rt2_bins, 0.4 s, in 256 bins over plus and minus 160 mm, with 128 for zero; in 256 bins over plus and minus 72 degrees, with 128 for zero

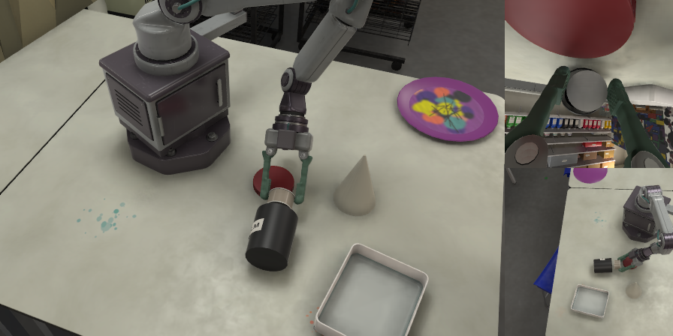R 301 16 43, 43 -59 -68, 85 53 7, 49. Camera 691 -449 782, -48 47 -74, 70 71 0

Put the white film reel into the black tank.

0 138 112 123 128 128 127 155
